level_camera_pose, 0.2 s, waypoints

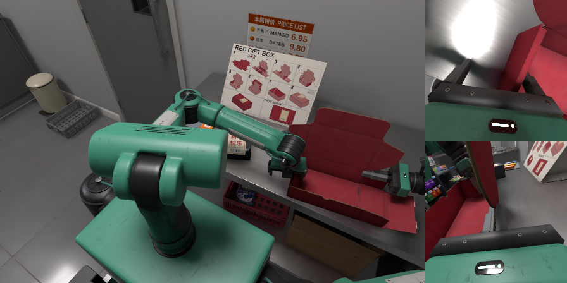R 498 760 542, -91 12 40, 40 1 91, 2. L 233 798 574, 13 96 25, 97 -7 -25, 100. Base. Camera 828, -4 73 69, 100 5 0
R625690385409512540540501591002 L558699394513596525597493475100 B500500500

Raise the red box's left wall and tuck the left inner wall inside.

R625690385409511540540500592000 L561700394516594531595494469070
